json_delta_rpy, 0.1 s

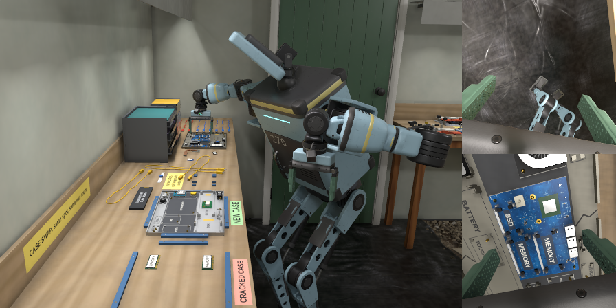R 54 -843 45, 0 0 -100, 85 -52 0, 110. L 334 389 153, 0 0 -100, 47 -88 0, 110. Base. Camera 1121 1215 591, -50 -82 -28, -85 52 1

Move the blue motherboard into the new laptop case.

{"right": {"position": {"x": 0.1, "y": 0.0, "z": -0.3}}}
